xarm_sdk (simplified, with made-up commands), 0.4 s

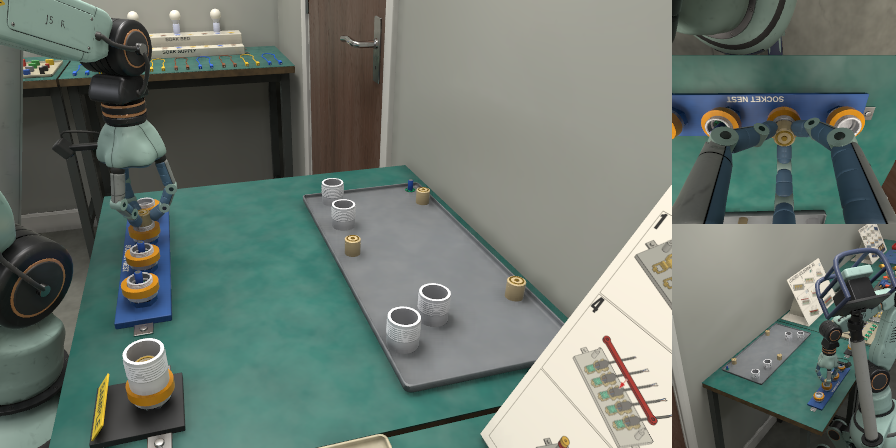R 148 128 62, -1 2 -100, 49 87 1, 18, tips 0 -17 145, 15 9 145, -14 9 145. Base. Camera 237 -691 444, 23 86 -46, 97 -26 0
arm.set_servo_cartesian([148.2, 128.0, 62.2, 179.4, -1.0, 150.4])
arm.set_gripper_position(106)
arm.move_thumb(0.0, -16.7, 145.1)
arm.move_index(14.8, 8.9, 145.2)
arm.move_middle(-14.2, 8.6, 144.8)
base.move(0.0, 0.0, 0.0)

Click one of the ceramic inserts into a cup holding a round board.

arm.set_servo_cartesian([148.2, 128.1, 66.5, 179.6, -1.0, 150.4])
arm.set_gripper_position(18)
arm.move_thumb(0.0, 4.0, 133.5)
arm.move_index(-12.0, -7.0, 127.3)
arm.move_middle(11.0, -5.8, 128.2)
base.move(-0.1, 0.1, 0.0)
